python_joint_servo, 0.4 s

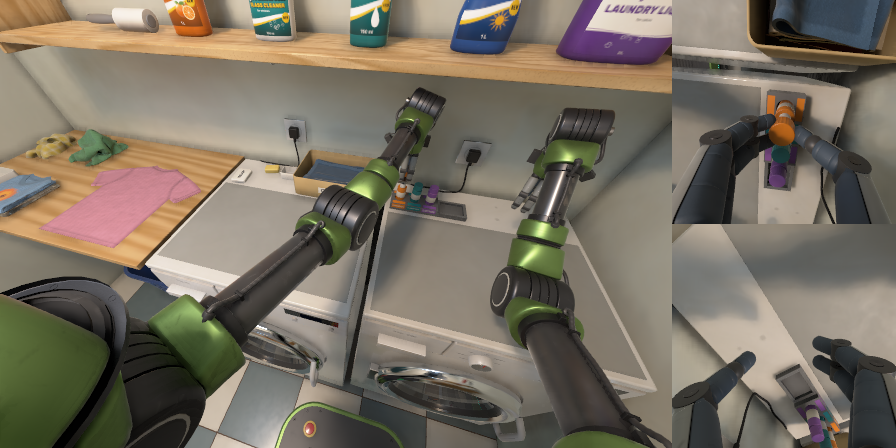R joints 8 58 77 -11 -96 -168, 747 -342 139, 0 0 -100, -90 43 0, 62, tips 0 -40 145, 12 39 146, -12 39 146. L joints -20 74 38 -13 -78 -161, 801 -17 120, -6 2 -100, 100 1 -6, 16, tips 0 17 145, 12 -17 147, -12 -15 146. Torso joints 427. Base. Camera 113 20 583, 66 19 -73, 27 -96 0
right.servo_j([0.147, 1.005, 1.352, -0.195, -1.676, -2.934])
right.gripper.move(0.062)
right.move_thumb(0.000, -0.040, 0.145)
right.move_index(0.012, 0.039, 0.146)
right.move_middle(-0.012, 0.039, 0.146)
left.servo_j([-0.350, 1.297, 0.667, -0.227, -1.364, -2.814])
left.gripper.move(0.016)
left.move_thumb(0.000, 0.017, 0.145)
left.move_index(0.012, -0.017, 0.147)
left.move_middle(-0.012, -0.015, 0.146)
torso.move(0.427)
base.move(0.000, 0.000, 0.000)

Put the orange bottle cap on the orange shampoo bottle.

right.gripper.move(0.063)
left.servo_j([-0.352, 1.298, 0.646, -0.229, -1.344, -2.807])
left.gripper.move(0.002)
left.move_thumb(0.000, 0.000, 0.138)
left.move_index(0.012, 0.001, 0.140)
left.move_middle(-0.012, -0.005, 0.143)
